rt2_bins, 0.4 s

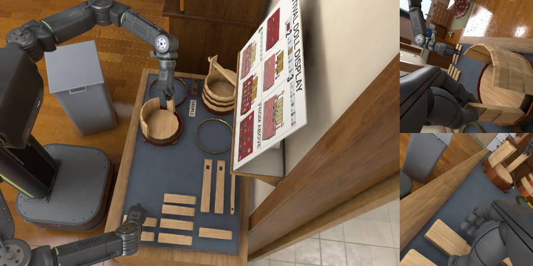R 495 -267 39, 0 0 -100, 0 100 0, 39, tips 13 14 104, 20 65 105, 5 65 105, -8 34 55, -18 33 50. L 558 191 154, 34 -15 -93, 30 95 -5, 2, tips 12 -30 105, 21 -44 106, 5 -46 105, -9 -36 47, -18 -35 43. Base. Camera 669 -495 1183, 2 46 -89, 99 8 6

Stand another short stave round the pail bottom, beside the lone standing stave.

0 128 128 128 128 128 128 132 128 128 128 128 128 128 128 128 128 128 128 128 128 128 128 127 128 128 128 128 128 255 128 128 128 128 128 128 128 128 128 128 128 128 128 128 128 128 128 128
